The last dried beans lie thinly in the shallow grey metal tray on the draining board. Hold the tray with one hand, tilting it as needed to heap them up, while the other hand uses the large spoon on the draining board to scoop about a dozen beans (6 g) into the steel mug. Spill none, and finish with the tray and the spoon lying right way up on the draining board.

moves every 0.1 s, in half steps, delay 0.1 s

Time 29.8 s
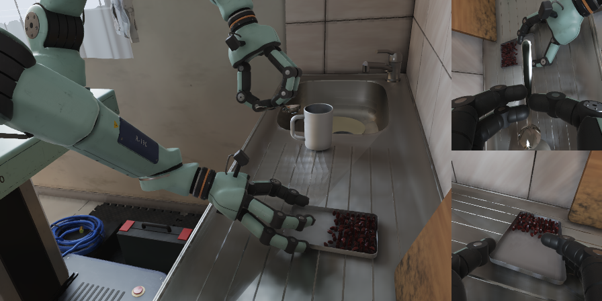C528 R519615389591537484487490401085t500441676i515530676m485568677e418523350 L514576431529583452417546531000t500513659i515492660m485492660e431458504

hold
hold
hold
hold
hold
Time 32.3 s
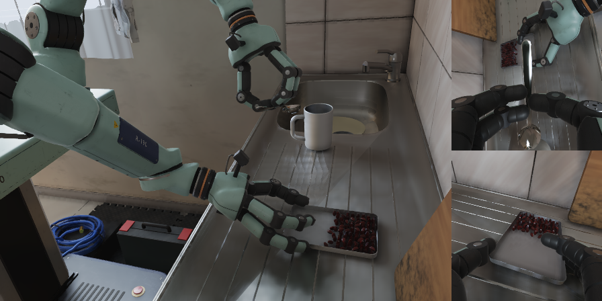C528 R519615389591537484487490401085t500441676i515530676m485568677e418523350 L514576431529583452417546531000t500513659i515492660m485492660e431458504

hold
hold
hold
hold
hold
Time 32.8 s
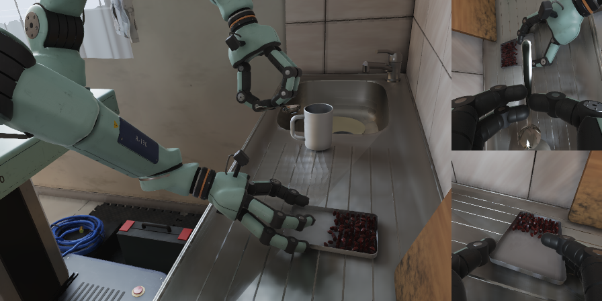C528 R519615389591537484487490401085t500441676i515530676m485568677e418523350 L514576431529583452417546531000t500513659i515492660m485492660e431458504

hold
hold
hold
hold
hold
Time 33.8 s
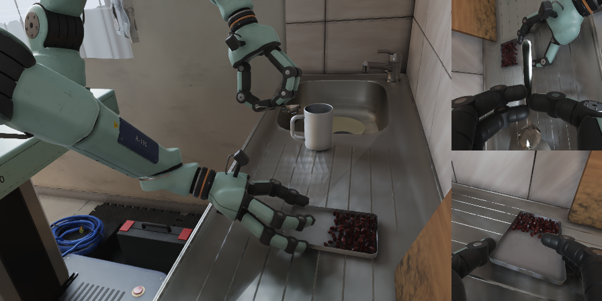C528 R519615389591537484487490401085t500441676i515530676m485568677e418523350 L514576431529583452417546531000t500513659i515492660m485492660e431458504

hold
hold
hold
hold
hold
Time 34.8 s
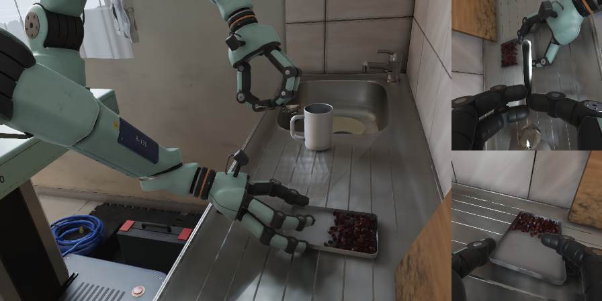C528 R519615389591537484487490401085t500441676i515530676m485568677e418523350 L514576431529583452417546531000t500513659i515492660m485492660e431458504

hold
hold
hold
hold
hold
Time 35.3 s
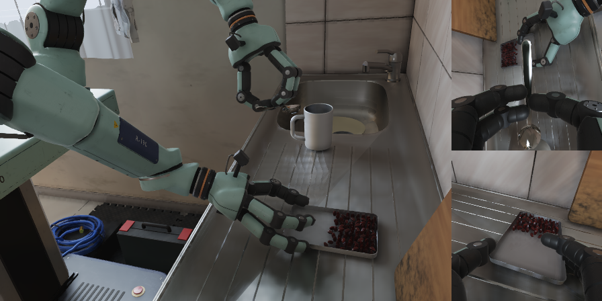C528 R519615389591537484487490401085t500441676i515530676m485568677e418523350 L514576431529583452417546531000t500513659i515492660m485492660e431458504

hold
hold
hold
hold
hold
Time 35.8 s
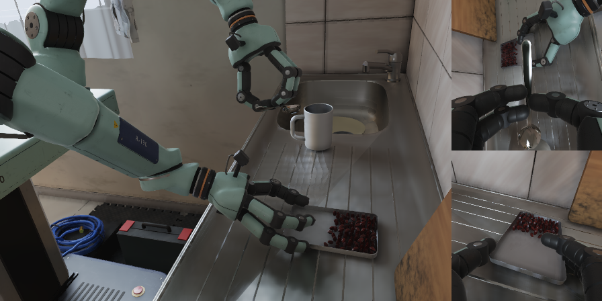C528 R519615389591537484487490401085t500441676i515530676m485568677e418523350 L514576431529583452417546531000t500513659i515492660m485492660e431458504

hold
hold
hold
hold
hold
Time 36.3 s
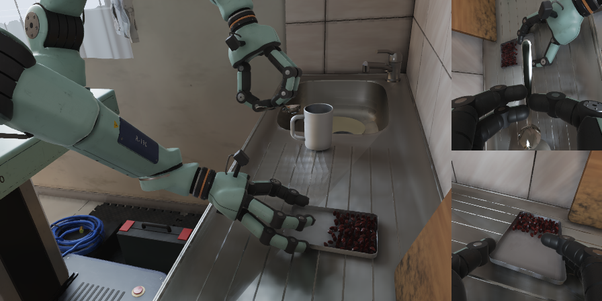C528 R519615389591537484487490401085t500441676i515530676m485568677e418523350 L514576431529583452417546531000t500513659i515492660m485492660e431458504

hold
hold
hold
hold
hold
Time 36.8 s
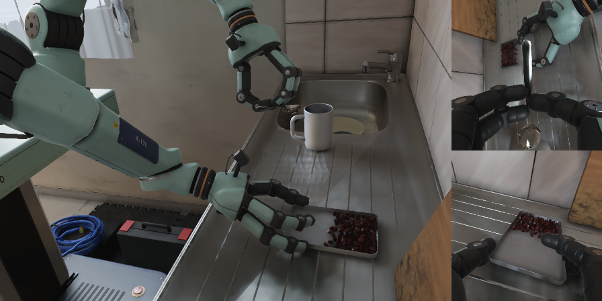C528 R519615389591537484487490401085t500441676i515530676m485568677e418523350 L514576431529583452417546531000t500513659i515492660m485492660e431458504

hold
hold
hold
hold
hold
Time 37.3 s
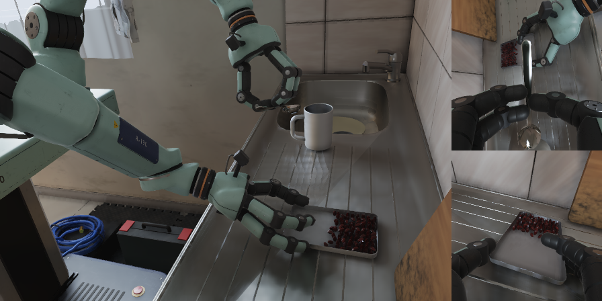C528 R519615389591537484487490401085t500441676i515530676m485568677e418523350 L514576431529583452417546531000t500513659i515492660m485492660e431458504

hold
hold
hold
hold
hold
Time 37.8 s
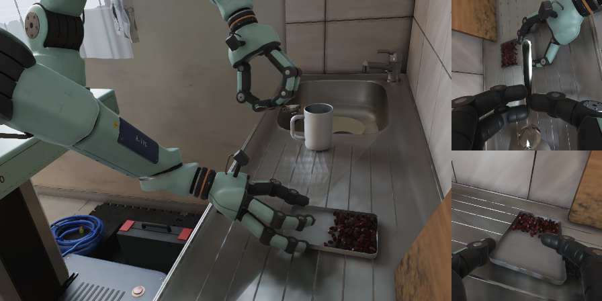C528 R519615389591537484487490401085t500441676i515530676m485568677e418523350 L514576431529583452417546531000t500513659i515492660m485492660e431458504

hold
hold
hold
hold
hold
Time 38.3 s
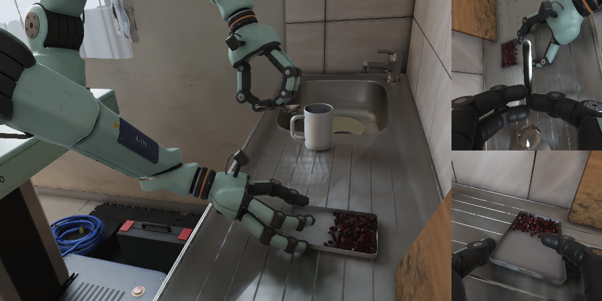C528 R519615389591537484487490401085t500441676i515530676m485568677e418523350 L514576431529583452417546531000t500513659i515492660m485492660e431458504

hold
hold
hold
hold
hold
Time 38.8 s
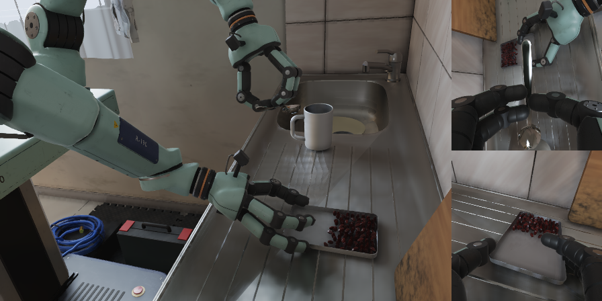C528 R519615389591537484487490401085t500441676i515530676m485568677e418523350 L514576431529583452417546531000t500513659i515492660m485492660e431458504

hold
hold
hold
hold
hold
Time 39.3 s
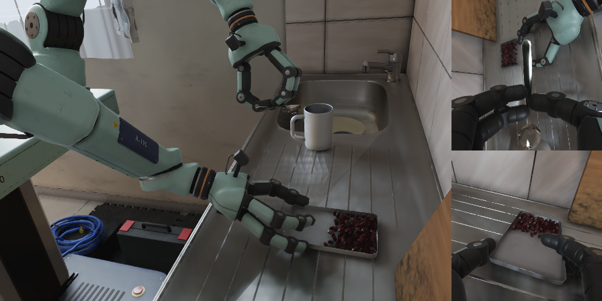C528 R519615389591537484487490401085t500441676i515530676m485568677e418523350 L514576431529583452417546531000t500513659i515492660m485492660e431458504

hold
hold
hold
hold
hold
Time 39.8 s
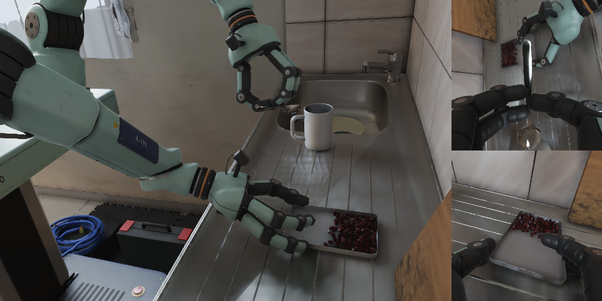C528 R519615389591537484487490401085t500441676i515530676m485568677e418523350 L514576431529583452417546531000t500513659i515492660m485492660e431458504

hold
hold
hold
hold
hold
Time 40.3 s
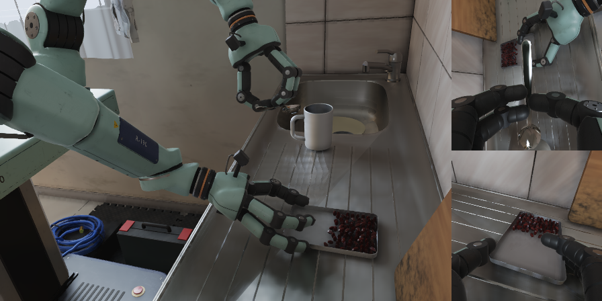C528 R519615389591537484487490401085t500441676i515530676m485568677e418523350 L514576431529583452417546531000t500513659i515492660m485492660e431458504

hold
hold
hold
hold
hold
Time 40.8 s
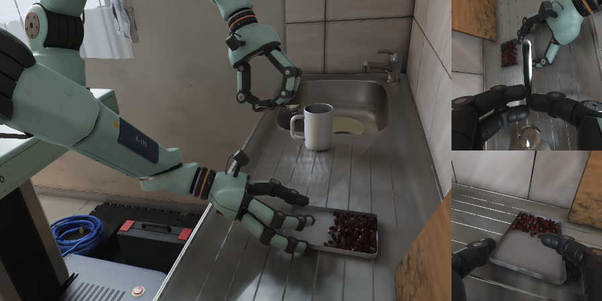C528 R519615389591537484487490401085t500441676i515530676m485568677e418523350 L514576431529583452417546531000t500513659i515492660m485492660e431458504

hold
hold
R495500503500498500500
R493498504501496502500e498526492
R489498505500494504500e485542469
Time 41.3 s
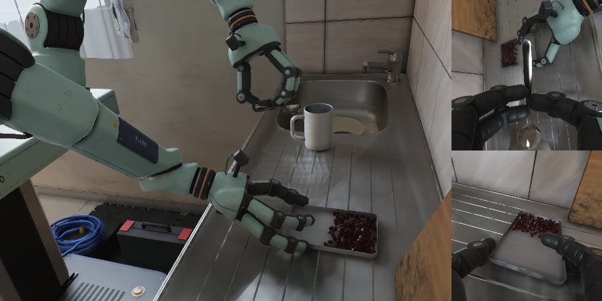C528 R518615389591538485488490401085t500441676i515530676m485568677e418523350 L514576431529583452417546531000t500513659i515492660m485492660e431458504

R487494506500492504500e470556448
R485490505502488504500e471546454
R482490504502486504500e474522466
R484492508501488502500
R487498506501492502500
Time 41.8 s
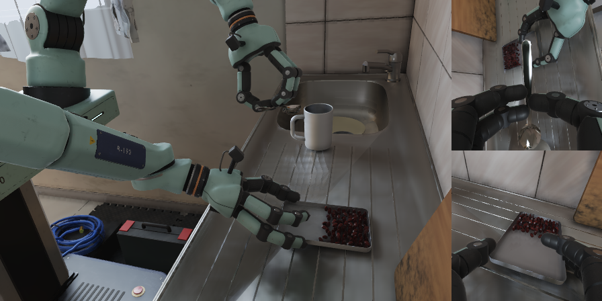C528 R515614391591542494498491400085t500441676i515530676m485568677e410527338 L514577431528583452417546530000t500513659i515492660m485492660e431459504

R493496504500494500500
R492500502498496501500
R489508514499494503500e520496523
R485516525500492504500e543456561
R488514521498492505500e554426592
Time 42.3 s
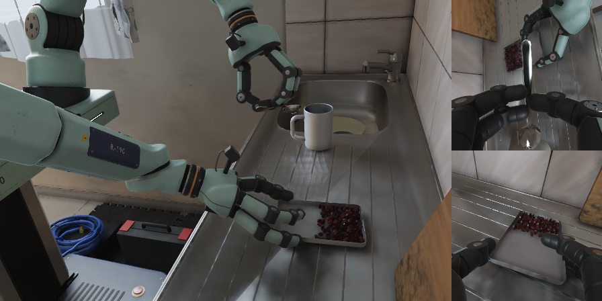C528 R513614393590543499503491400085t500441676i515530676m485568677e410524338 L514576431529583452417547531000t500513659i515492660m485492660e431458504

R495498503498496505500e548418603
R498478487e533418600
R492474488499494503500e515444564
R481484502498484505500e498476514
R475494508496480506500e489496483
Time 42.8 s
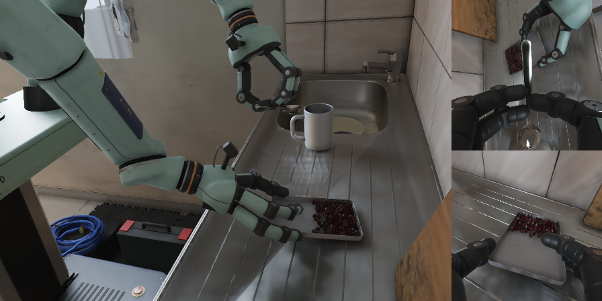C528 R512612393589546504510491401085t500441676i515531676m485568677e418501360 L514576432528583452417546531000t500513659i515492660m485492660e431458504

R476494510496480506500e488506475
R478494513495478504500t500522498i500501500m500462498
R479490512493480504500
R481492511491482504500
R485490510488484503500m500460497
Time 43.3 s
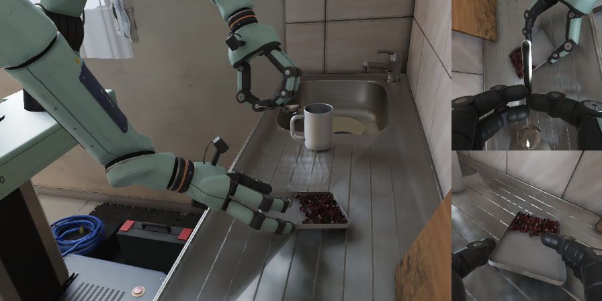C528 R506610396584551519529487405085t500441676i515531676m485568677e412494356 L514576431529583452417546531000t500513659i515492660m485492660e431458504

R486490511488484503500e505496511
R487488511488484503500e509492522
R487488511487486504500e508492521
R487490511486486503500e508502512
R487488511486486503500e506502508
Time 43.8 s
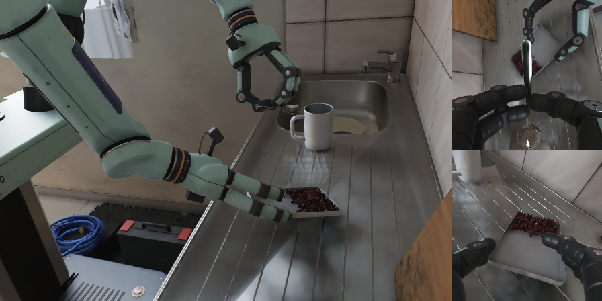C528 R503607398579556523542477412086t500441676i515531676m485567677e410486360 L514576431529583452417546531000t500513659i515492660m485492660e431458504

R487490511487484504500e508500516
R487490511487486504500e510498520
R488490512487486502500e511502517
R488492512490488503500
R490494507492490502500
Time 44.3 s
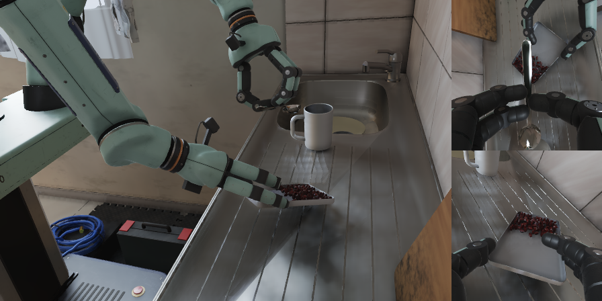C528 R501604400574561526553469421086t500441676i515531676m485567677e409480366 L514576431529583452417546531000t500513659i515492660m485492660e431458504

R493494508494494501500
R494498505496496500500
hold
hold
hold
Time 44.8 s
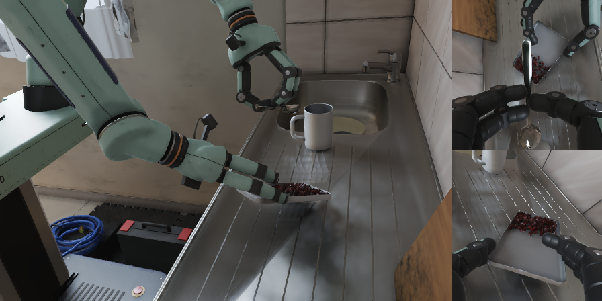C528 R500604401573563527556467424086t500441676i515531676m485567677e408478367 L514576431529583452417546531000t500513659i515492660m485492660e431458504

hold
hold
R496502506
hold
hold
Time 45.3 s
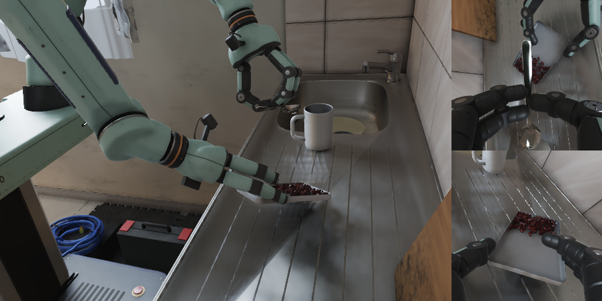C528 R500604401573563527556467424086t500441676i515531676m485567677e408479367 L514576431529583452417546531000t500513659i515492660m485492660e431458504

hold
hold
hold
hold
hold
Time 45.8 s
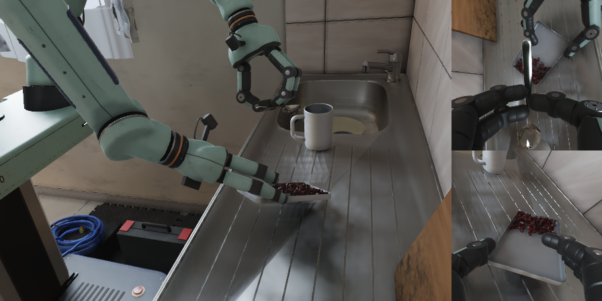C528 R500604401573563527556467424086t500441676i515531676m485567677e408479367 L514576431529583452417546531000t500513659i515492660m485492660e431458504

hold
hold
hold
hold
hold
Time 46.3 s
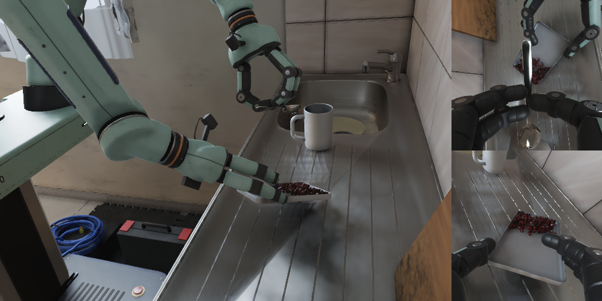C528 R500604401573563527556467424086t500441676i515531676m485567677e408479367 L514576431529583452417546531000t500513659i515492660m485492660e431458504

hold
hold
hold
hold
hold
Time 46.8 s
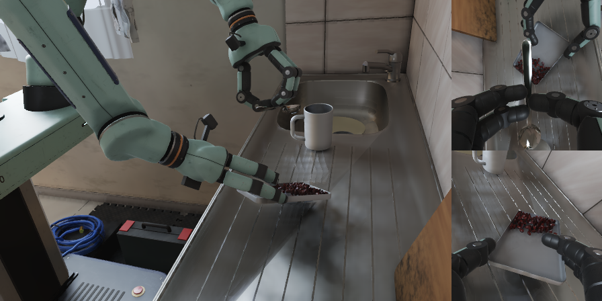C528 R500604401573563527556467424086t500441676i515531676m485567677e408479367 L514576431529583452417546531000t500513659i515492660m485492660e431458504

hold
hold
hold
hold
hold
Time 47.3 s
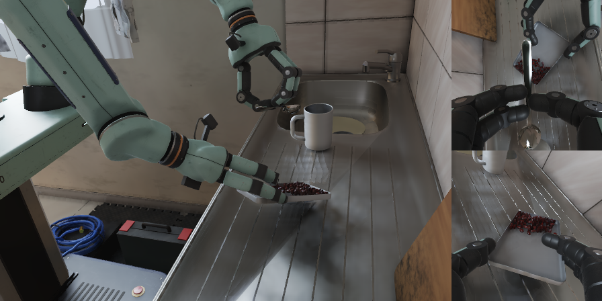C528 R500604401573563527556467424086t500441676i515531676m485567677e408479367 L514576431529583452417546531000t500513659i515492660m485492660e431458504

hold
hold
hold
hold
hold
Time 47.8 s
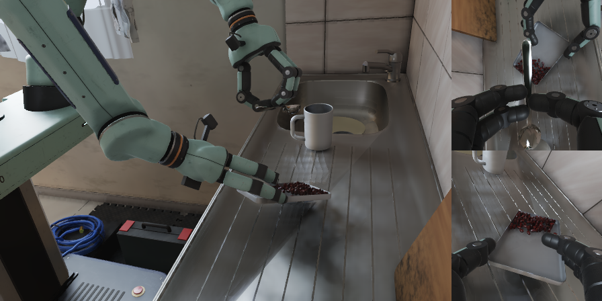C528 R500604401573563527556467424086t500441676i515531676m485567677e408479367 L514576431529583452417546531000t500513659i515492660m485492660e431458504

hold
hold
hold
hold
hold
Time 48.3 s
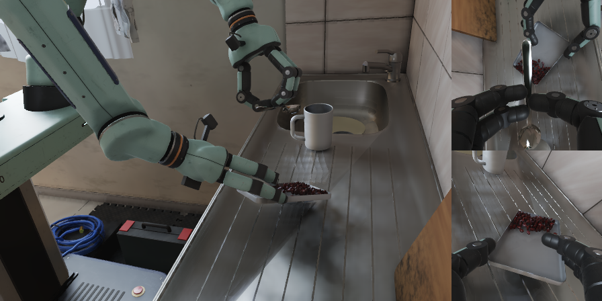C528 R500604401573563527556467424086t500441676i515531676m485567677e408479367 L514576431529583452417546531000t500513659i515492660m485492660e431458504

hold
hold
hold
hold
hold
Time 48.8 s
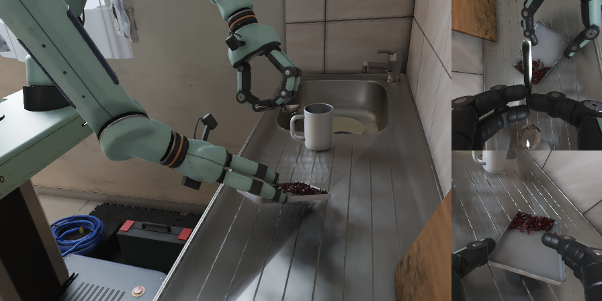C528 R500604401573563527556467424086t500441676i515531676m485567677e408479367 L514576431529583452417546531000t500513659i515492660m485492660e431458504

hold
hold
hold
hold
hold
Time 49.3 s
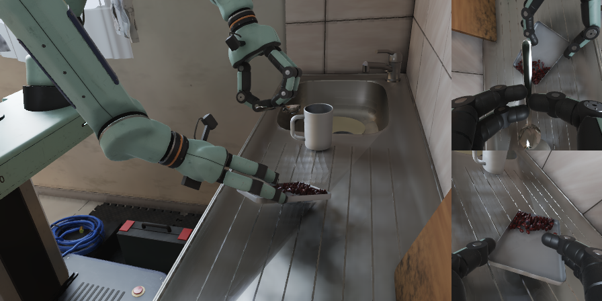C528 R500604401573563527556467424086t500441676i515531676m485567677e408479367 L514576431529583452417546531000t500513659i515492660m485492660e431458504

hold
hold
hold
hold
hold
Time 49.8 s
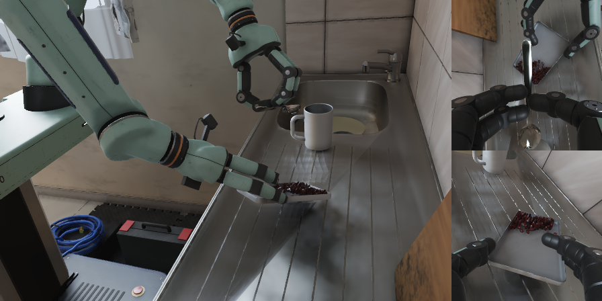C528 R500604401573563527556467424086t500441676i515531676m485567677e408479367 L514576431529583452417546531000t500513659i515492660m485492660e431458504

hold
hold
hold
hold
hold
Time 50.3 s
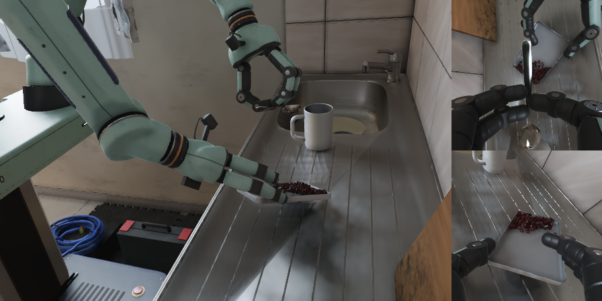C528 R500604401573563527556467424086t500441676i515531676m485567677e408479367 L514576431529583452417546531000t500513659i515492660m485492660e431458504

hold
hold
hold
hold
hold
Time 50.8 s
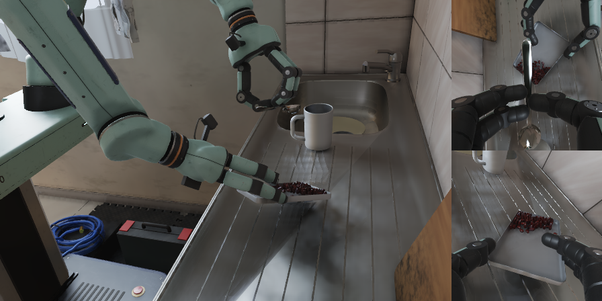C528 R500604401573563527556467424086t500441676i515531676m485567677e408479367 L514576431529583452417546531000t500513659i515492660m485492660e431458504

hold
hold
hold
hold
hold
